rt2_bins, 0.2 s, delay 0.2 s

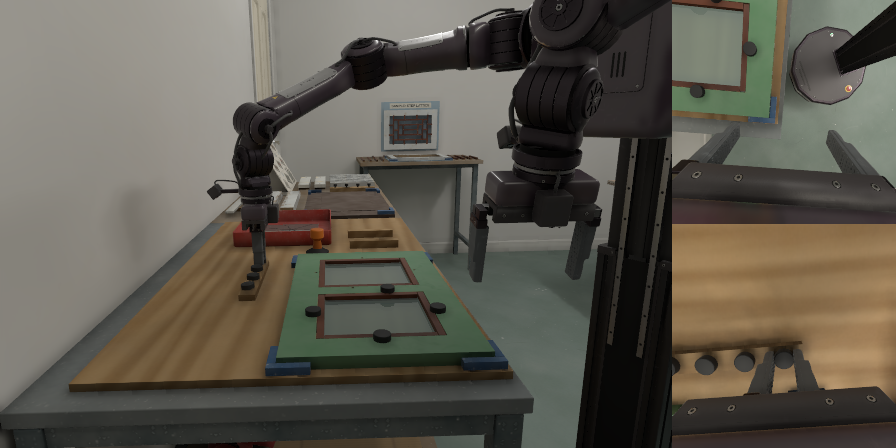R 565 -425 40, 0 0 -100, -43 -90 0, 23. L 390 115 143, -9 -18 -98, -90 43 0, 110. Camera 833 484 330, -43 -87 -23, -89 45 -2

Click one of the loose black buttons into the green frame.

0 128 128 135 128 128 128 255 128 128 128 128 128 128 0
